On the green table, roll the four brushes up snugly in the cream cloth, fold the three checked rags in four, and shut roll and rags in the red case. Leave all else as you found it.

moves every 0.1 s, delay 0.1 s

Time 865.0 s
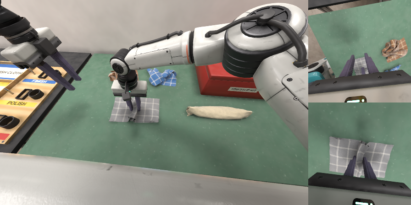C554 R477617323500600500400500504027e542523296 L422577328514599504511495599040e370528266 E506554

R500502499500500500494
hold
hold
hold
R500503500500500500494
hold
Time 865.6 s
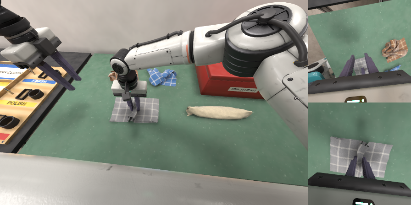C554 R477617323500600500400500504022e542523296 L422577328514599503511495599040e370528266 E506554

hold
hold
R501502499499500500494
hold
R500503500500500500494
R500503500500500500494
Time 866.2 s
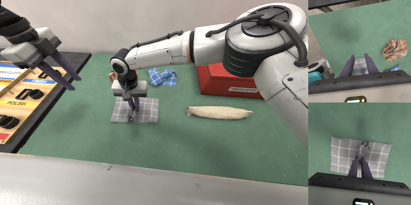C554 R477617323500600499400500504012e542523296 L422577328514599503511495599040e370528266 E506554

hold
hold
hold
hold
hold
hold
hold
hold
hold
hold
R500502500
hold
R500503500
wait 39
R500497500
R500493500
R500490500501501500500
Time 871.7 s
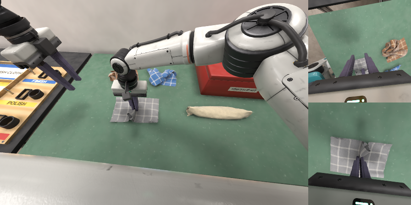C554 R477617323500600499400500504005e542523296 L422577328514599503511495599040e370528266 E506554

R501489500
R500489500
R500489500
R500488499
R500487499
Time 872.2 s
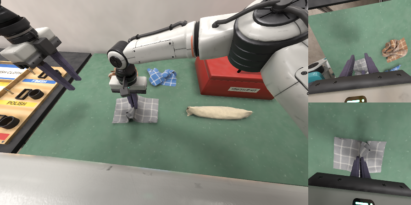C554 R477611323500600500400500505005e543519296 L422577328514599503511495599040e370528266 E506554

R500486499
R500486498
R500486498
R500486498e498490498
R500486499
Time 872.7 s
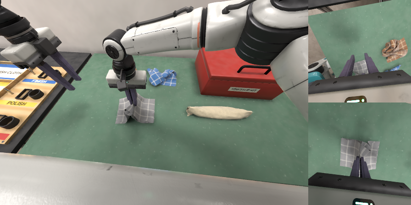C554 R477603322500600500400500505005e544516295 L422577328514599503511495599040e370528266 E506554

R501487499
R501492499
hold
hold
hold
hold
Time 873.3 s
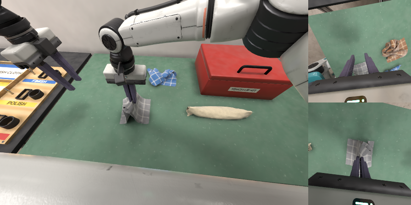C554 R477598322500600500400500505005e545512294 L422577328514599503511495599040e370528266 E506554

R501491499
R502481498
R503477497
R503479496499500499500
R503479497
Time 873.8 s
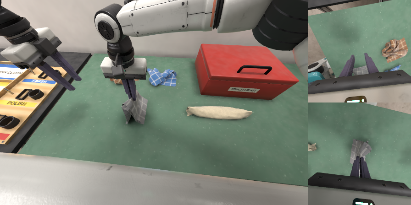C554 R478591321500600500400500505005e547509294 L422577328514599503511495599040e370528266 E506554

R504479497e506487495
R511484493500500502500e516485496
R516490489500501503500
R519492488500502503500
R519492487500502504500
